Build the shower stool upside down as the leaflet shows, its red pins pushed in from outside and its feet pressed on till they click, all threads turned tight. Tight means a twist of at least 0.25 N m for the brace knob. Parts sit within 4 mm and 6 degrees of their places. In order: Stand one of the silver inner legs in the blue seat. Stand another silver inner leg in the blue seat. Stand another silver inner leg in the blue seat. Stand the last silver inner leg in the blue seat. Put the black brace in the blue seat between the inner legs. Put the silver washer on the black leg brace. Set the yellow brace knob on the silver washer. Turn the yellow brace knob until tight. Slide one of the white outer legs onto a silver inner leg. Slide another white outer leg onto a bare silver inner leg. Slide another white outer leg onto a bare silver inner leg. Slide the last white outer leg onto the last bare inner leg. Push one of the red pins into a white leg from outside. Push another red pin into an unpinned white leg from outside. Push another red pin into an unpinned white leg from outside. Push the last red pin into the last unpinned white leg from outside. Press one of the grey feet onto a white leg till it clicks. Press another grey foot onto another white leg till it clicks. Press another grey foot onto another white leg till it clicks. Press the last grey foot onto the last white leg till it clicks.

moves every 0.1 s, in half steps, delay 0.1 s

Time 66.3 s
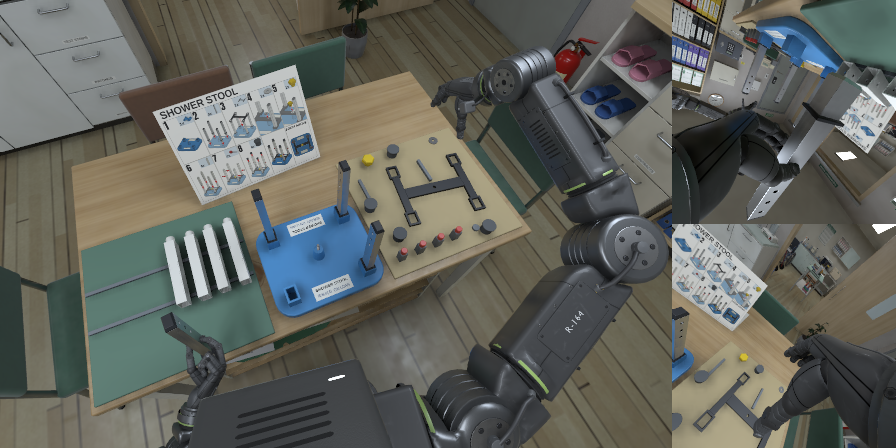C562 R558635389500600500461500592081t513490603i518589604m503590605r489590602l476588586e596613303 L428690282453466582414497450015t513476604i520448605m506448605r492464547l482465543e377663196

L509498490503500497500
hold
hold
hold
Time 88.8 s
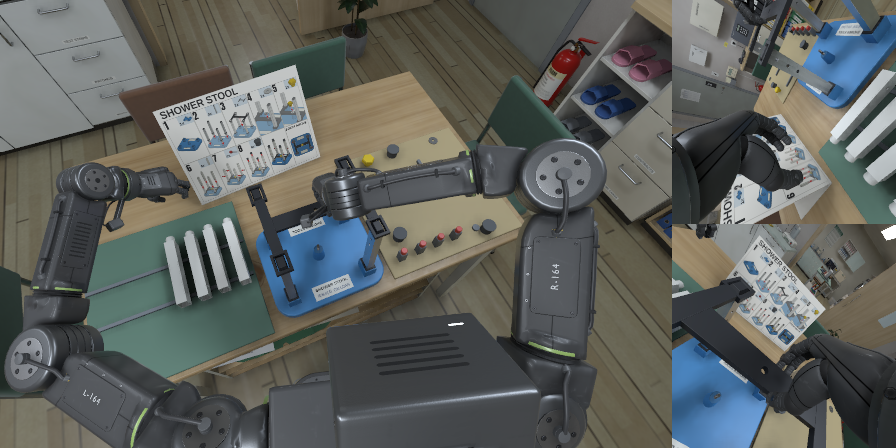C562 R494668353505600503462499593030t513518604i521560606m505561605r492536547l482535543e571597321 L403675364486594532408499462035t513484605i520437606m505437606r492466556l482467550e390645271

R502598496e481570532
R502600498502500498500e486584535
R502602498502500498500e493598533
R502600496502500498500e493596527
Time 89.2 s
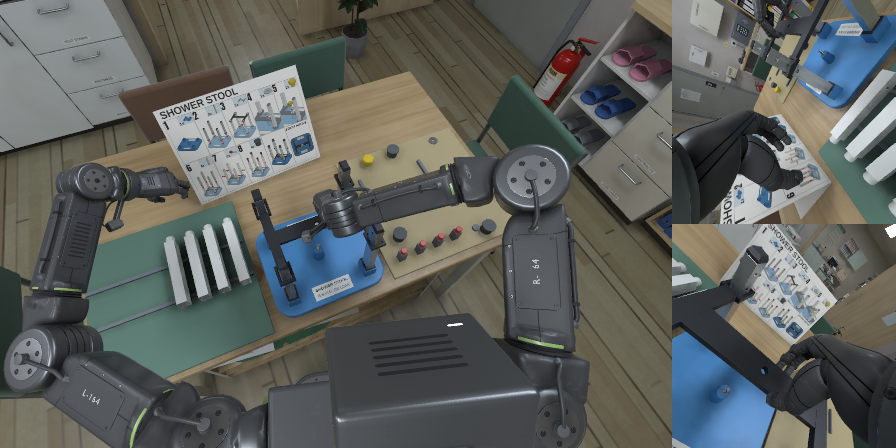C562 R494685353506600503462500593030t513518604i521560606m505561605r492536547l482535543e568609326 L403675364486594532408499462035t513484605i520437606m505437606r492466556l482467550e390645271

R502596496502500498500e494604523
R502588496502500498500e496590516
R502568496e499574510
R502548496500500498500e495558506
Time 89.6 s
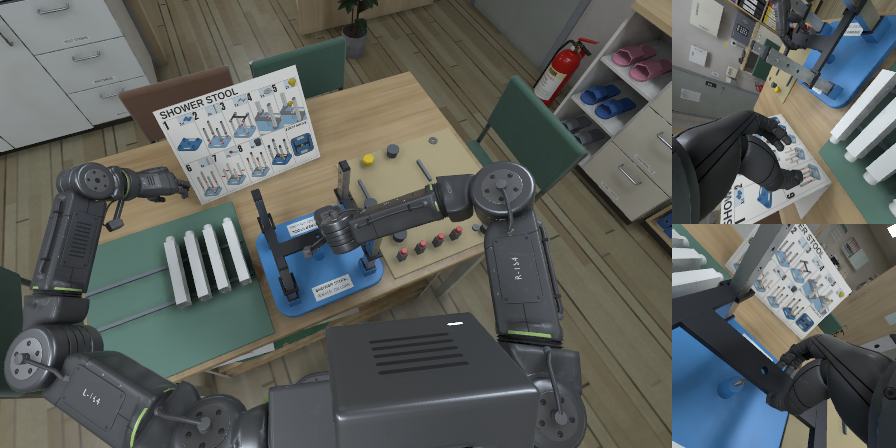C562 R494702353508600504462500593030t513518604i521560606m505561605r492536547l482535543e567625330 L403675364486594532408499462035t513484605i520437606m505437606r492466556l482467550e390646271

R502524498e504538502
R502512498e504530502
Le504508504
hold
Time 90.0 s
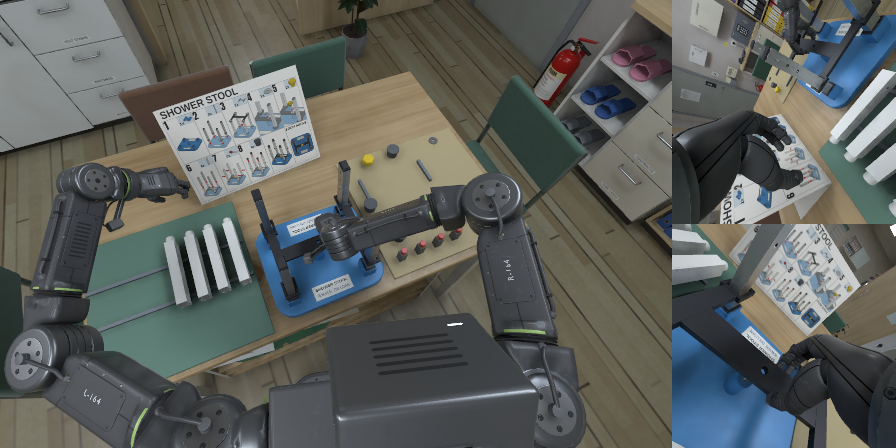C562 R494707353509600504462500593030t513518604i521560606m505561605r492536547l482535543e568630330 L403675364486594532408499462035t513484605i520437606m505437606r492466556l482467550e390646271

hold
hold
hold
Re496494500
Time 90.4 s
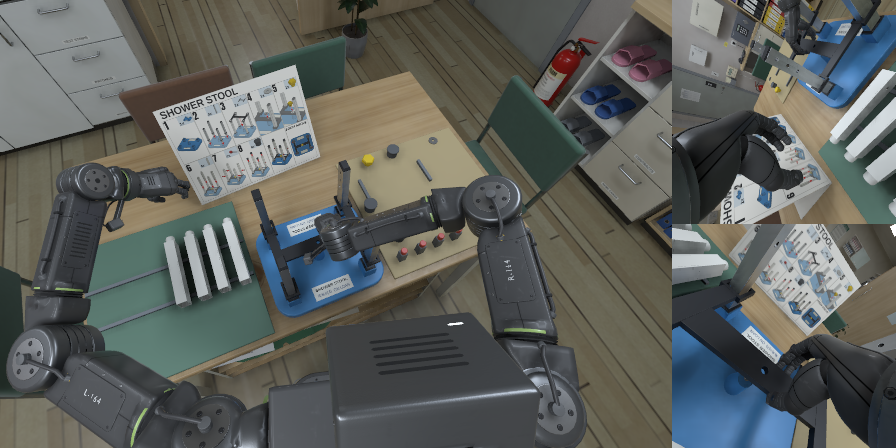C562 R494707353509600504462500593030t513518604i521560606m505561605r492536547l482535543e568631330 L403675364486594532408499462035t513484605i520437606m505437606r492466556l482467550e391646271

Re478464500 Le501500506
R500498496t504531489i497482494e454434495
Re439406488
Re428404480
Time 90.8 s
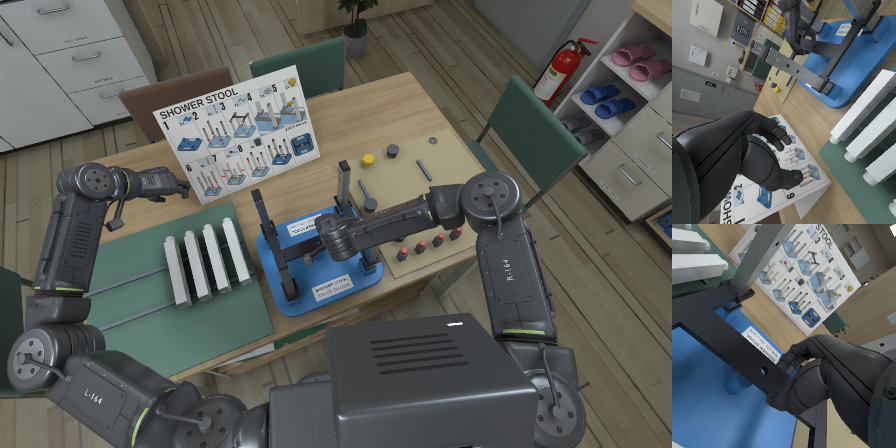C562 R493707353509600504462500593030t513518604i520560606m505560605r492536547l482535543e563622329 L403675364486594532408499462035t513484605i520437606m505437606r492466556l482467550e391646271

R502496498e422408472
Re438434475
hold
hold
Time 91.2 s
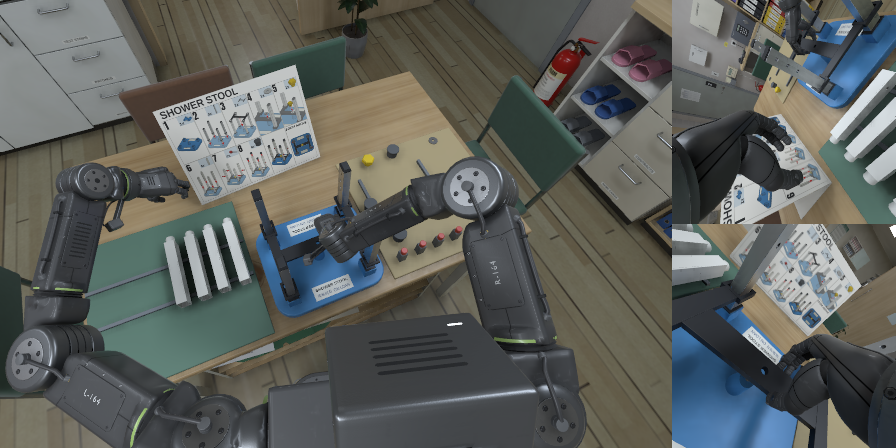C562 R493707353509600504462500593030t513518605i519560606m505560605r492536547l482535543e552609325 L403675364486594532408499462035t513484605i520437606m505437606r492466556l482467550e391646271

hold
hold
hold
R502508498
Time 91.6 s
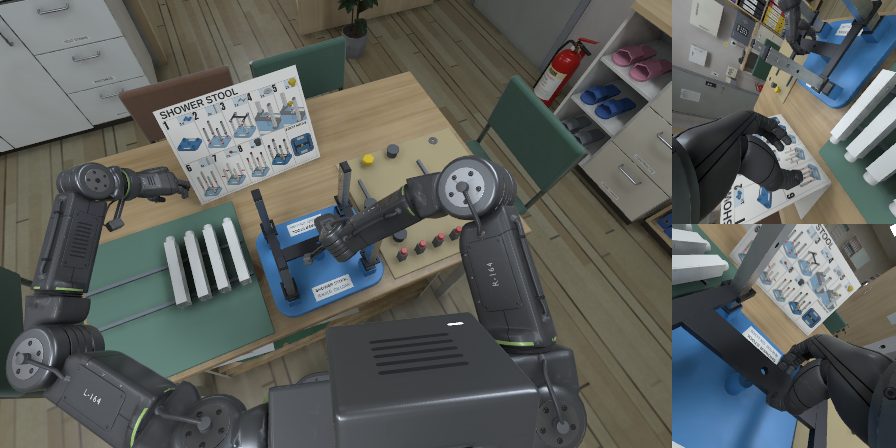C562 R494707353509600504462500593030t513518605i519560606m505560605r492536547l482535543e552609325 L403675364486594532408499462035t513484605i520437606m505437606r492466556l482467550e391646271

R502518500500498502500e507526509
R502524500e511534511
R502524500e517542514
R502526498e517548514
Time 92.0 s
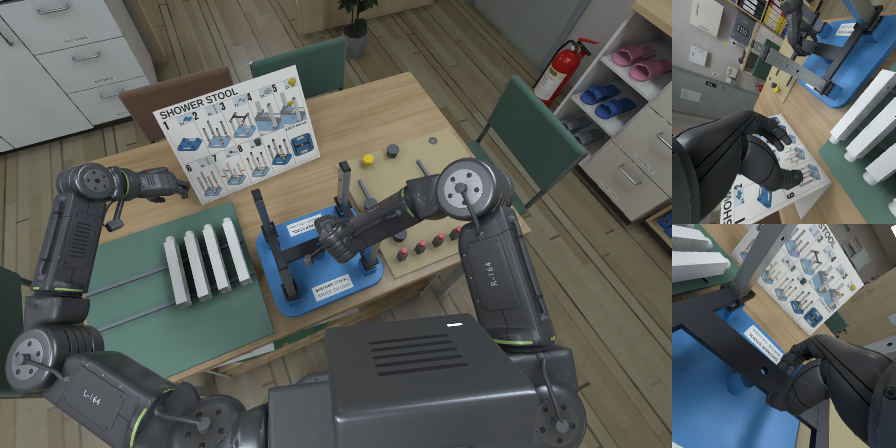C562 R493710353509600504461500592030t513518605i519560606m505560604r492536547l482535543e553614327 L403675364486594532408499462035t513484605i520437606m505437606r492466556l482467550e391646271

R502530498e519554514
R502530498e519554512
R502524498e513542507
R502516498e512532505
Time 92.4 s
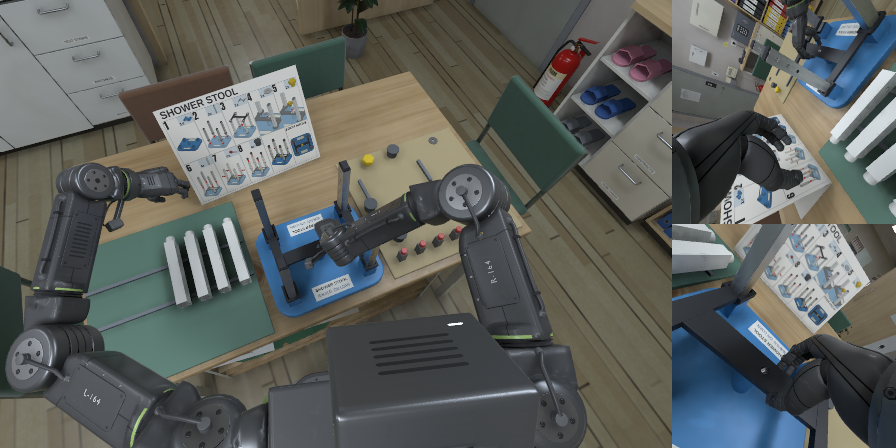C562 R493715353509600504461500592030t513517605i519560606m505560604r492536547l482535543e557622329 L403675364486594532408499462035t513484605i520437606m505437606r492466556l482467550e391646271

R502508498500500502500e510522503
Re508516503
Rt502532488i499483495
hold
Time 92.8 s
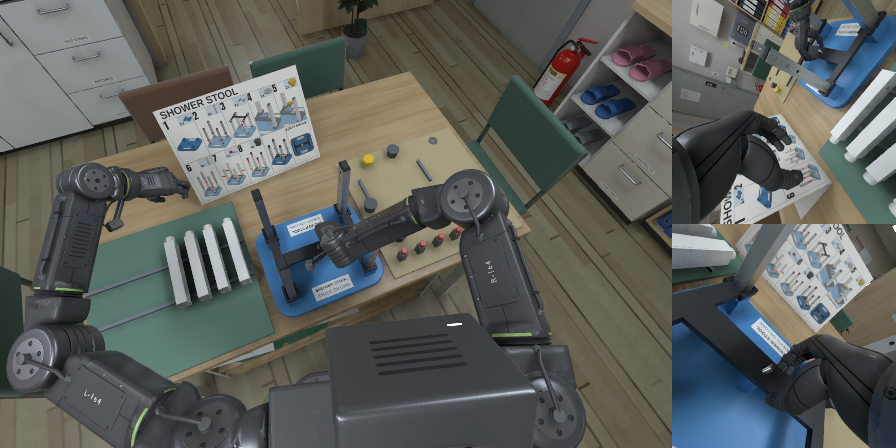C562 R493717353508600503461500592030t513517605i519560605m505560604r492536547l482535543e558625329 L403675364486594532408499462035t513484605i520437606m505437606r492466556l482467550e391646271

hold
hold
R502498498t502525493i498487497m500489496e506506501
Rt500509499i499496499m500496499e510510501
R502496498t500499500i500501500m500501500e512514501
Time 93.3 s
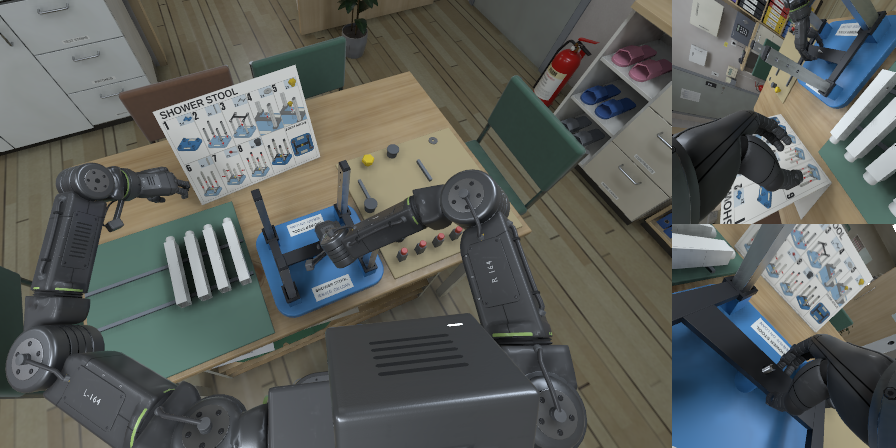C562 R493717353508600503462500592031t513517605i519560606m505560604r492536547l482535543e559626330 L403675364486594532408499462035t513484605i520437606m505437606r492466556l482467550e391646271

Rt500499500e512518503 Le502498504
Rt500499500i500502500m500502500e510520503
R502494498t500498500i500502500m500502500e514518501
R502478496t500494499i500505500m500505500r500499501l500500501e520510502 Le502502502
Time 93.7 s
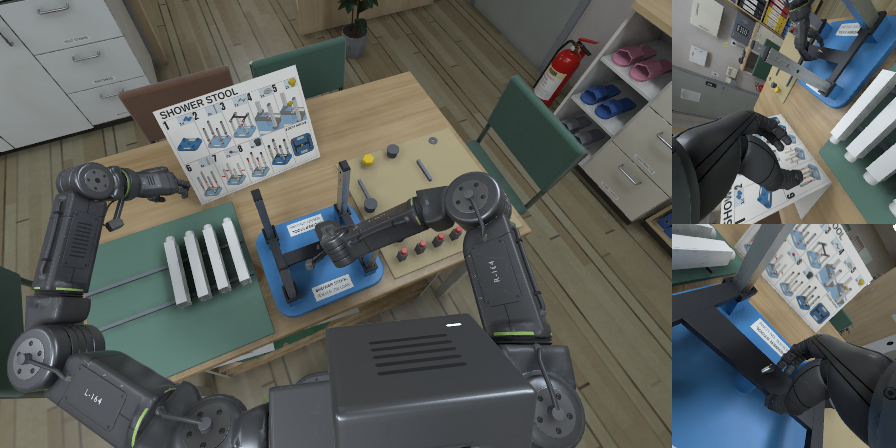C562 R493716353508600503462500592035t513515605i520562606m505562605r492536547l482535543e561628330 L403674364486594532408499462035t513484605i520437606m505437606r492466556l482467550e391646271

R502454498t500491499i500509499m500510500r500500503e528506501
R506418501500506502500t500494500i500507500m500507501r500499504l500498504e536484500
R514396501500514502500t500498500m500503500l501497504e541458496
R530380505497526506500r500497504l501499504e537428490
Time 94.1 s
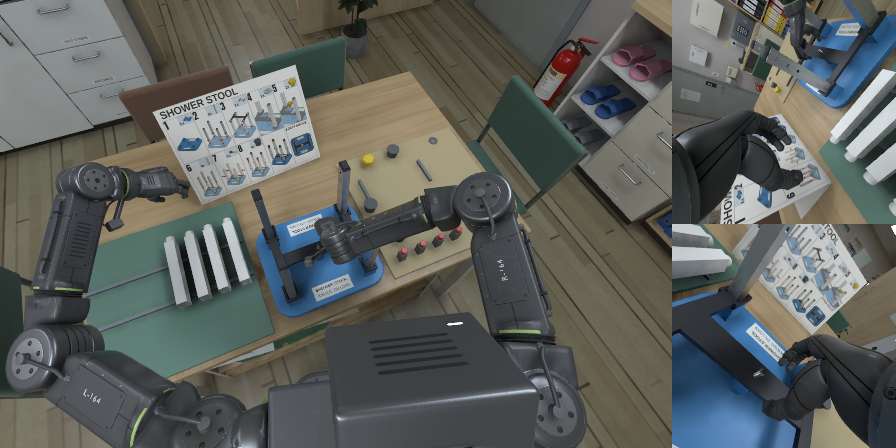C562 R493710353508600503462500593050t512507604i520570605m505571605r492536550l481534544e566628330 L403675364486594532408499462035t513484605i520437606m505437606r492466556l482467550e391646271

R547374513497536506500r500499504l501500503e546416485
R566378519495538506500r500499503e556420480
R580386522496534504500e571434475
R594394524496526502500r500500501l500500501e578426464
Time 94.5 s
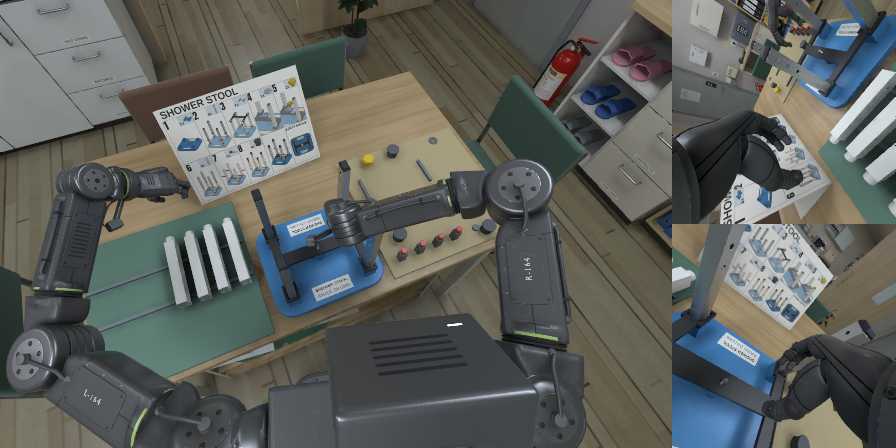C562 R502687356504600501482500598050t512508604i520571606m505570605r492534555l482533549e577613327 L403675364486594532408499462035t513484605i520437606m505437606r492466556l482467550e391646271

R602402523498518502500e581426454
R608406521500512500500e588434447
R613412516500506498500e596454444
R617418512500502496500e601472440
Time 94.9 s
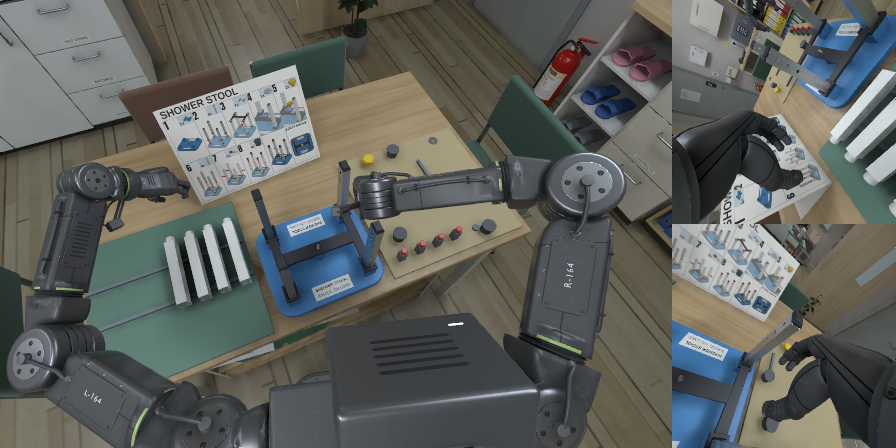C562 R519670360503600499492501600050t512508604i520571606m505570605r492534555l482533550e593602318 L403675364486594532408499462035t513484605i520437606m505437606r492466556l482467550e391646271

R622424509500500496500e601484436
R626428505502500496500e600494430
R627430499502500496500
R625432497
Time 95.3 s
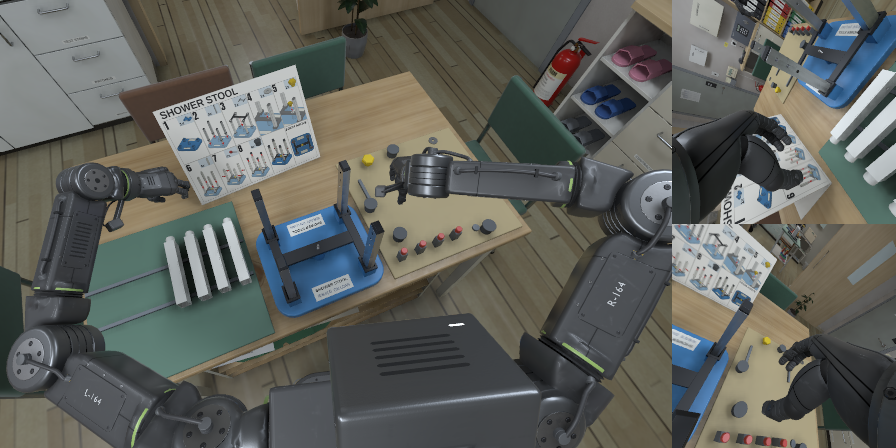C562 R536658361504600500492500600050t512508604i520571606m505570605r492534555l482533550e606600309 L403675364486594532408499462035t513484605i520437606m505437606r492466556l482467550e391646271

R617436494502502496500
R595446494
R571460495500504498500
R542476498500504498500
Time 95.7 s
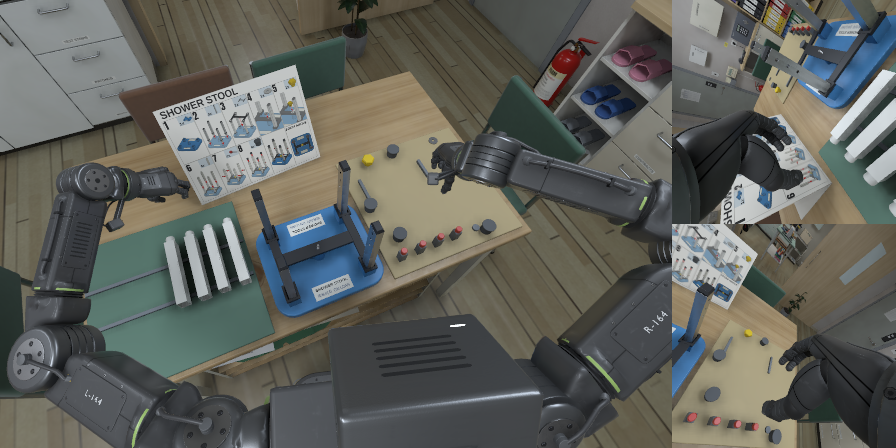C562 R558647361506600502493499600050t512508604i520571606m505570605r492534555l482533550e623603295 L403674364486594532408499462035t513484605i520437606m505437606r492466556l482467550e391646271

R522486498
hold
R504498498500502500500
hold
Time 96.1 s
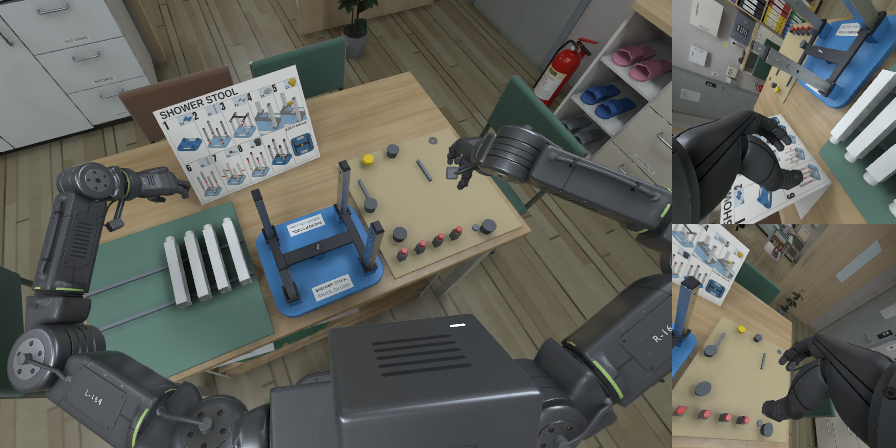C562 R562644361506600502495499600050t512508604i520571606m505570605r492534555l482533550e624604294 L403675364486594532408499462035t513484605i520437606m505437606r492466556l482467550e391646271

hold
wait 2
R500498496
B500498503
B499493510
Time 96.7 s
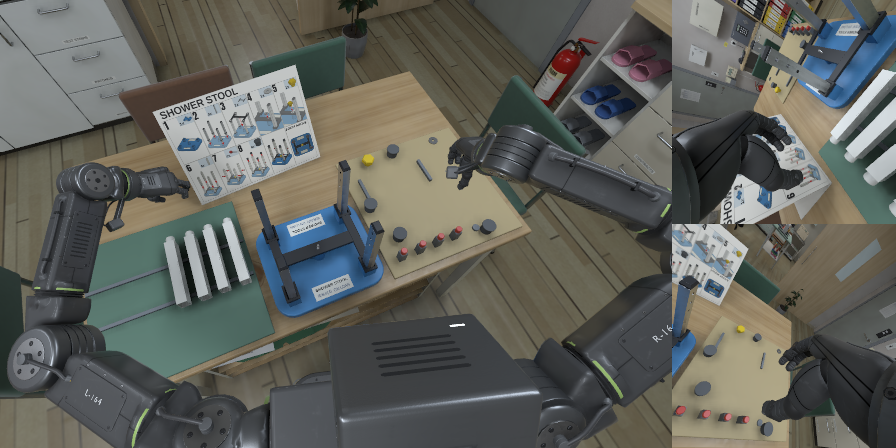C562 R562644361506600501495499600050t512508604i520571606m505570605r492534555l482533550e624604294 L403675364486594532408499462035t513484605i520437606m505437606r492466556l482467550e391646271

B499486522
B498478534
R506500499 B498470545
B498464555
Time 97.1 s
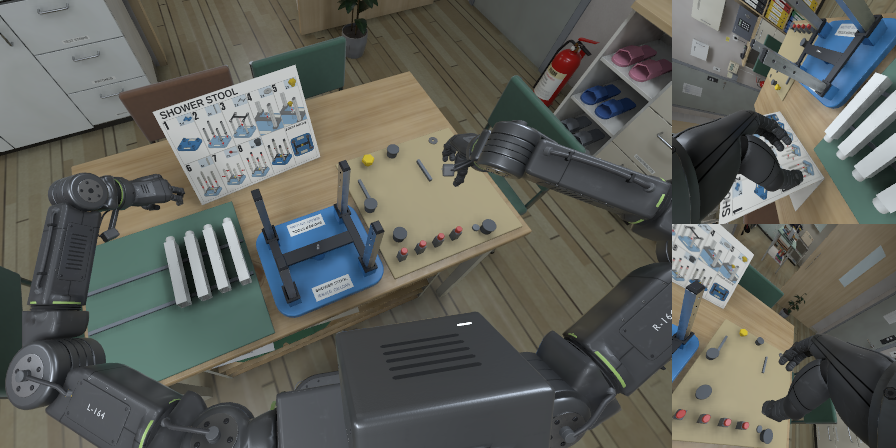C562 R558644364506600502488499599050t512508604i520571606m505570605r492534555l482533550e627604304 L400675356483594531411499455035t513484605i520437606m505437606r492466556l482467550e396646260

B498458564
B498454571
B498450577
B498448580
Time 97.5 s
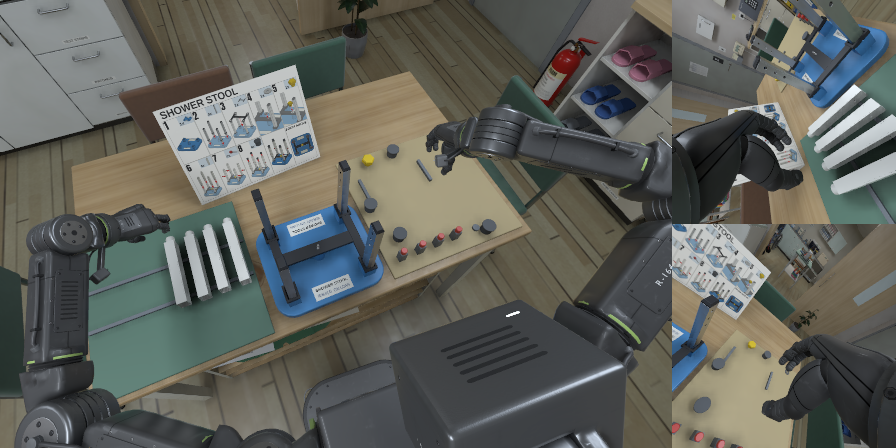C562 R550644371506600503469499595050t512508604i520571606m505570605r492534555l482533550e628604327 L396675333478594527421499439035t513484605i520437606m505437606r492466556l482467550e411646238

B498447582
B499447581
B499448579
B498451575
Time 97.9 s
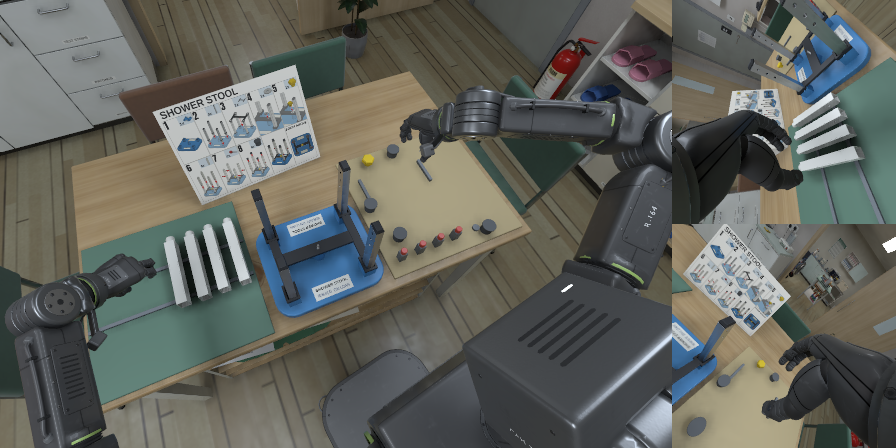C562 R538644378505600504448499585050t512508604i520571606m505570605r492534555l482533550e624604353 L398674305472594521437499422035t513484605i520437606m505437606r492466556l482467550e434646216

B498455570
B498459563
B498465554
B498472543
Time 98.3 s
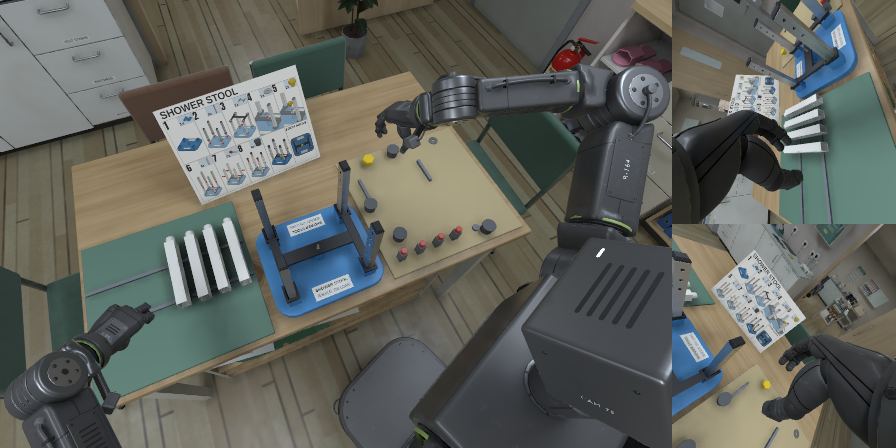C562 R527644382504600505432499574050t512508604i520571606m505570605r492534555l482533550e617604373 L403674283468594515454499411035t513484605i520437606m505437606r492466556l482467550e455646203

B498479532
B499486521
hold
hold
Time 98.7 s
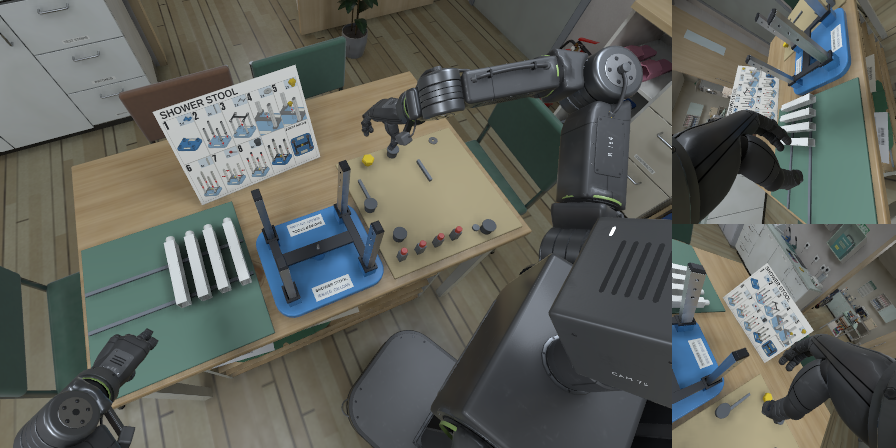C562 R523644383503600505427499568050t512508604i520571606m505570605r492534555l482533550e613604379 L407674274467594512461499408035t513484605i520437606m505437606r492466556l482467550e463646199

hold
hold
hold
hold
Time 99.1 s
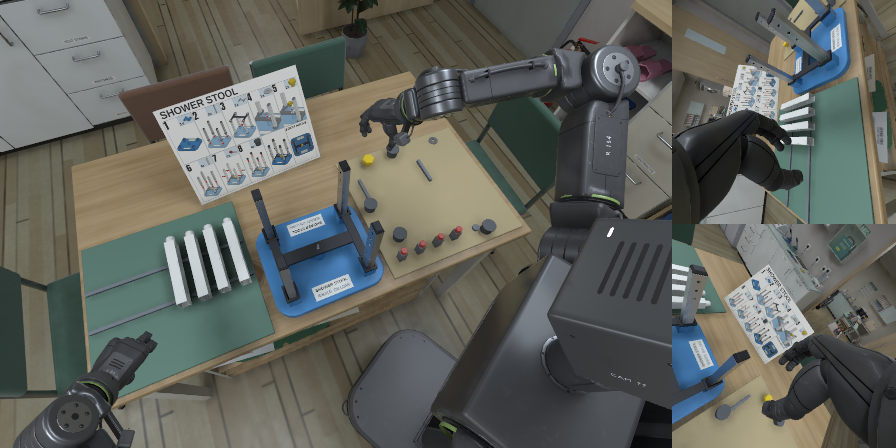C562 R522644383503600506426499568050t512508604i520571606m505570605r492534555l482533550e613604379 L407675274467594513461499408035t513484605i520437606m505437606r492466556l482467550e464646199

hold
hold
hold
hold
Rt500496501i498505501m499491498
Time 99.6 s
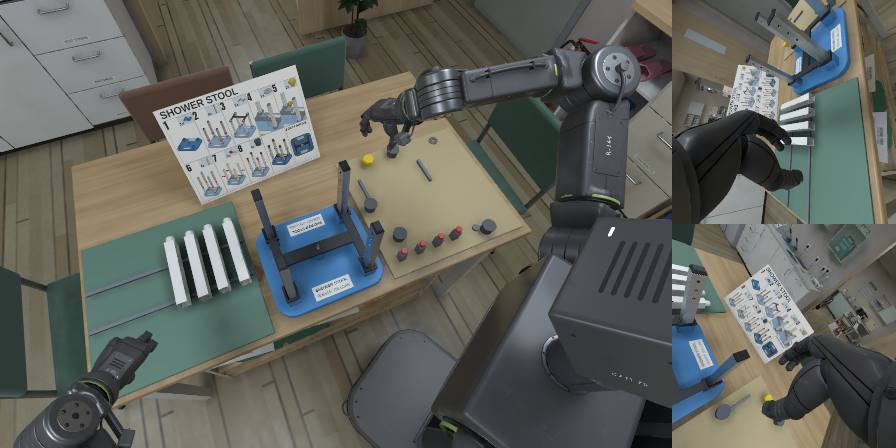C562 R522644383503600505426499568050t512508604i520571606m505570605r492534555l482533550e613604379 L407675274467594512461499408035t513484605i520437606m505437606r492466556l482467550e463646199

Rt500489501i496512500m499474483
Rt500485499i495515498m500469467
Rt500487498i495512497m501478463
hold
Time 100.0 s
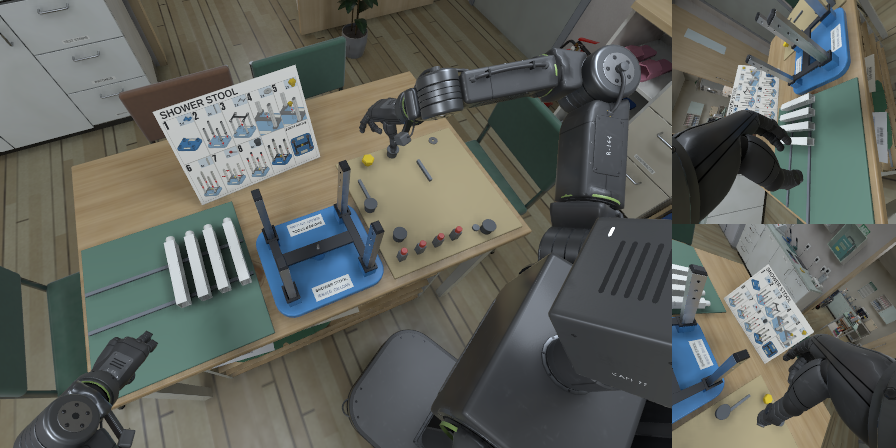C562 R522644383503600505426499568056t512494604i515586605m505538574r492534555l482533550e613604379 L407675274467594512461499408035t513484605i520437606m505437606r492466556l482467550e463646199

hold
Rm500500496
hold
Rm500500499
hold
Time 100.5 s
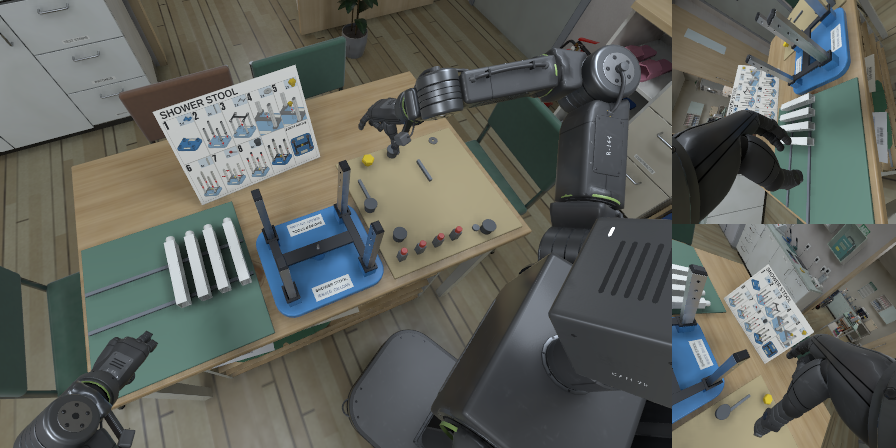C562 R522644383503600505426499568060t512490603i513589604m505537562r492534555l482533550e613604379 L407675274467594512461499408035t513484605i520437606m505437606r492466556l482467550e463646199

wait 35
R513514513
R523534531498500501500t500507501i499494501
R540560555497500503500t501510498i500487495
R552580573t500513493i500483488
R560590583498502504500t500512487i500487487
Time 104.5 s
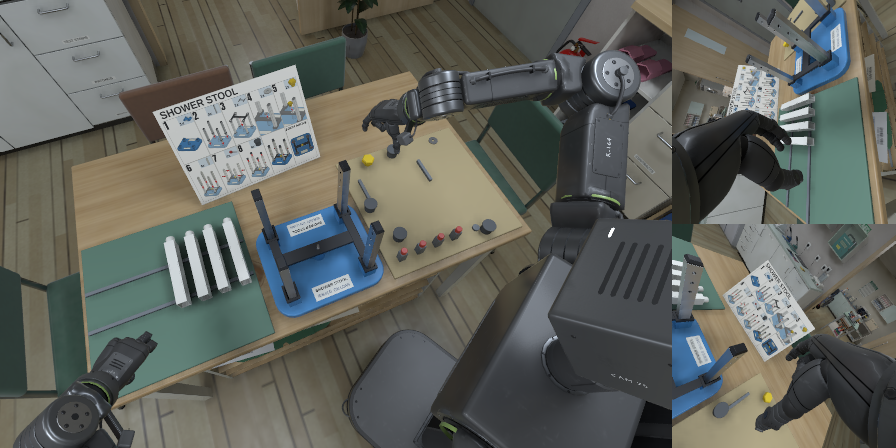C562 R526651389503600504426499568046t513498603i513578602m505537562r492534555l482533550e620611380 L407675274467594513461499408035t513484605i520437606m505437606r492466556l482467550e463646199

R564594585497504503500t500510488i500492492
R564592585495506504500t500504494
R565592586496510501500t500503498
R568590586496512501500i500498500
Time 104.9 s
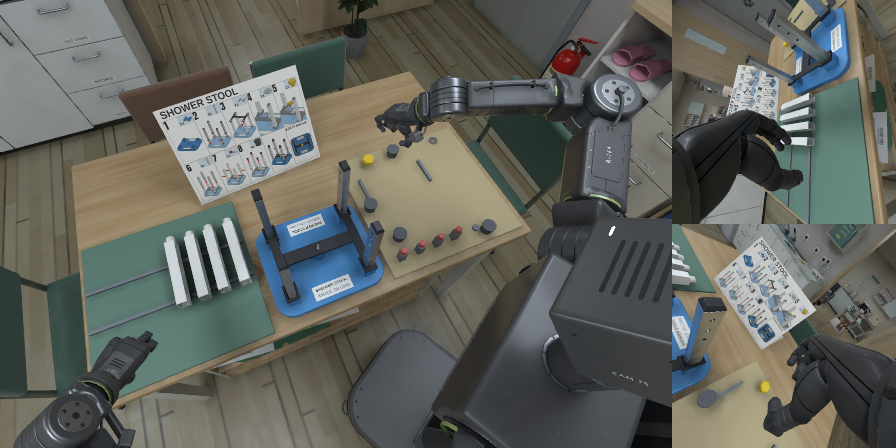C562 R536667404501600501428500569030t513510591i513567591m505537562r492534555l482533550e630623379 L407674274467594512461499408035t513484605i520437606m505437606r492466556l482467550e463646199

R568590586494514499500t500505499i501495499m500500499r500500499l500500499
R571588587494518499500t500502499i500499500m499500500r499500500l500500501
R571586587494522499500i500501500m500500501l500500501
R574584587493526498500m500500501r500500501
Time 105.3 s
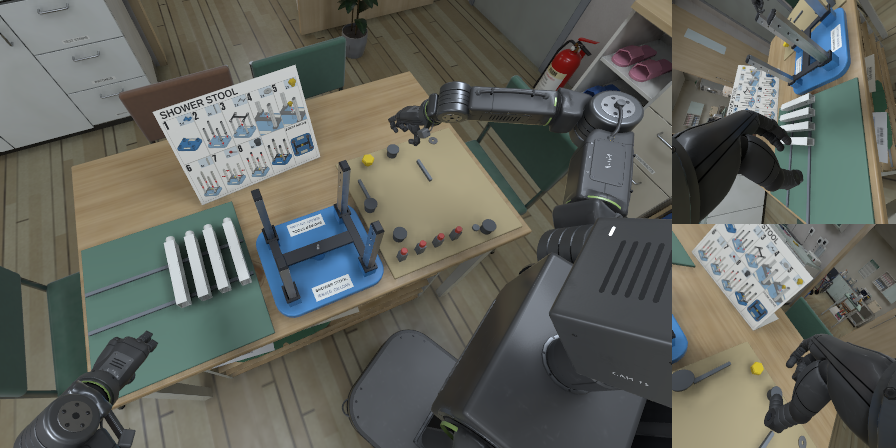C562 R548683419501600497434503575025t513513590i513564591m505537562r491534555l482533550e635629378 L407674274467594512461499408035t513484605i520437606m505437606r492466556l482467550e463646199

R574582587495530497500
R577580587495534497500
R578578586496538495500
R580576585497542497500
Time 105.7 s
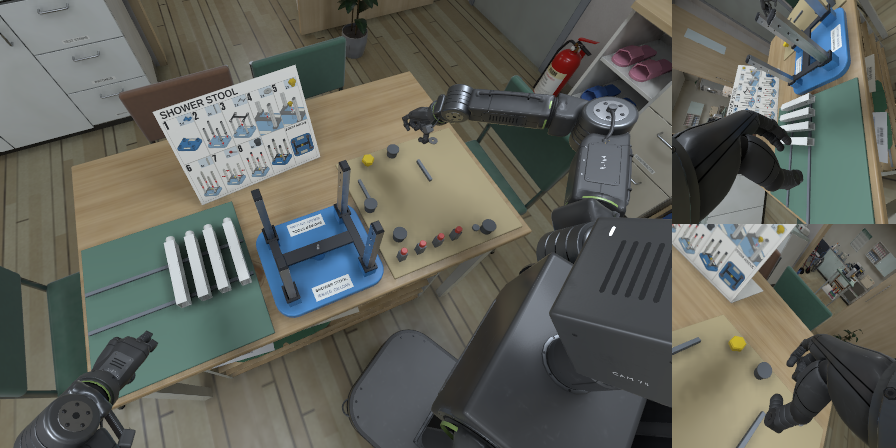C562 R561698434502600493449507585026t513512590i513566591m505537563r492534556l482533551e633631379 L407674274467594512461499408035t513484605i520437606m505437606r492466556l482467550e463646199

R581574583499546496500
R583574582505548496500
R582574581507548496500e460532515 Le500502503
R578576576512544498500
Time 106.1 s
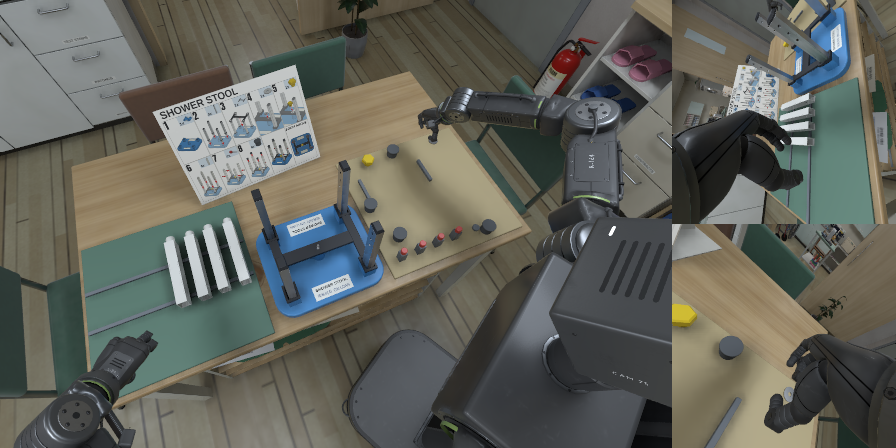C562 R575711449502600491473509596026t513512590i513566591m505537563r492534556l482533551e628634381 L407674274467594512461499408035t513484605i520437606m505437606r492466556l482467550e464646199

R570576569514538501500
R552564553514528501500
R533548537511520501500
R516530520508512501500
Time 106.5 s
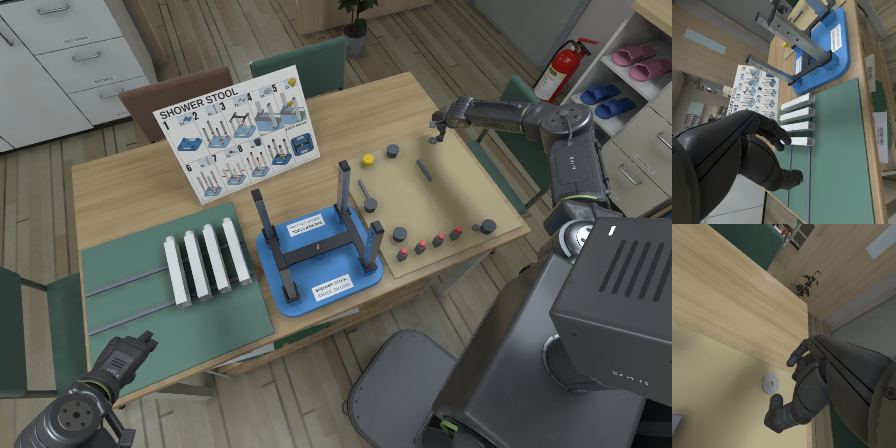C562 R586723459501600497492504600026t513512590i513566591m505537563r492534556l482533551e622639382 L407674274467594512461499408035t513484605i520437606m505437606r492466556l482467550e464646199

R508516509504508502500
hold
hold
hold
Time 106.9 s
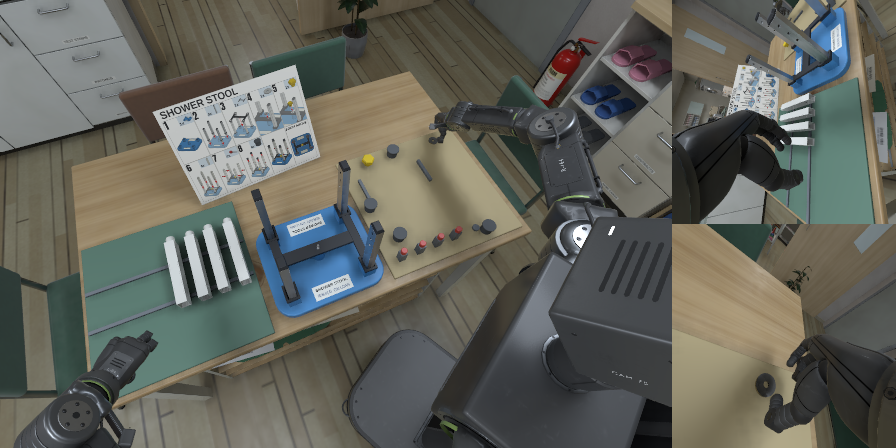C562 R588727462500600499498501600026t513512590i513566591m505537563r492534556l482533551e619642383 L407674274467594512461499408035t513484605i520437606m505437606r492466556l482467550e464646199

hold
hold
R497498497
R496498495
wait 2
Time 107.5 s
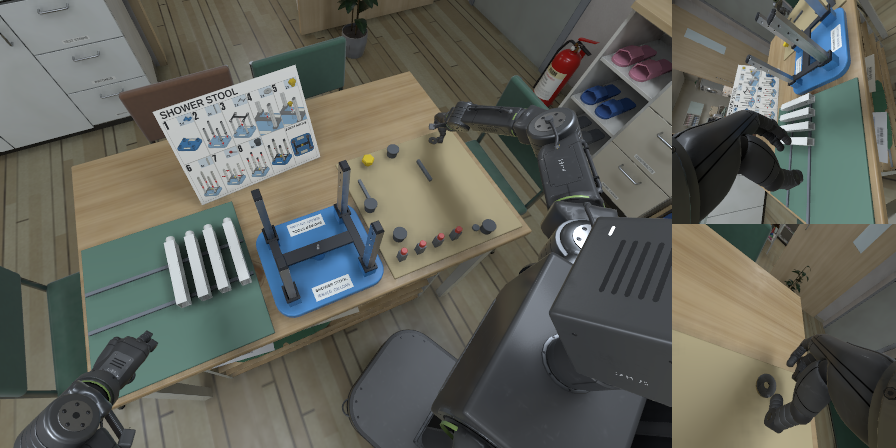C562 R587727462500600500498500600026t513512590i513566591m505537563r492534556l482533551e619642383 L407674274467594512461499408035t513484605i520437606m505437606r492466556l482467550e464646199

hold
R502516499502500499500
R502532499
R502542499
